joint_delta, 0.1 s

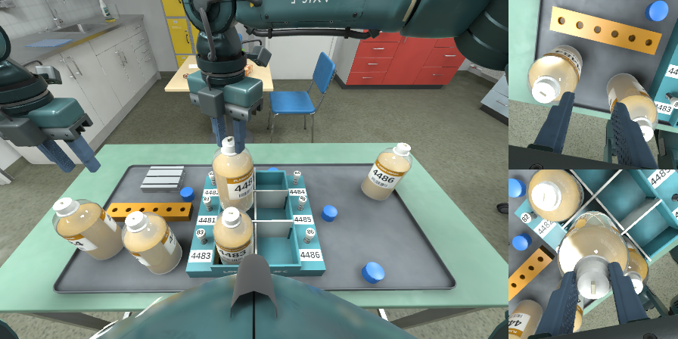R joints 117 6 -99 85 -63 87 -74, 416 45 299, 0 0 -100, -49 -87 0, 31. L joints 130 70 -115 115 107 -96 43, 381 327 275, 0 0 -100, 1 -100 0, 38. Torso joints 420. Base. Head 0 45. Camera 111 0 531, 71 0 -71, 0 -100 0

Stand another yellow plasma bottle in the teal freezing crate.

R499501501501499500501469 L500501500501499500501500 B500500500
